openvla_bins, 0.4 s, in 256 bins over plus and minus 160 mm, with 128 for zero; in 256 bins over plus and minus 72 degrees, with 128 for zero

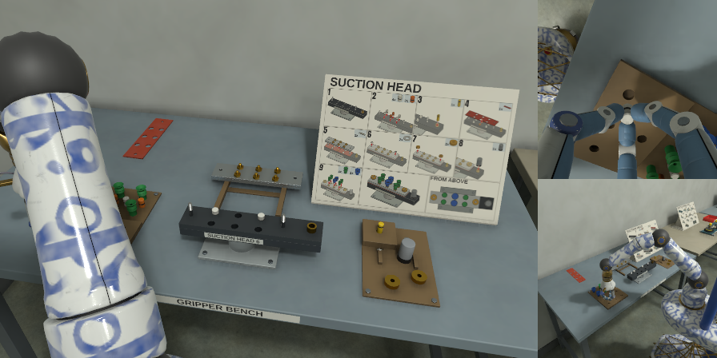R -431 88 855, -1 81 59, 17 -58 80, 9, tips 0 -12 146, 11 6 146, -10 6 146. Base. Camera 1494, 1 -81 -59

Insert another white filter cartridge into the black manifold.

180 102 109 128 128 128 0 128 128 128 128 128 128 128 128 128 128 128 128
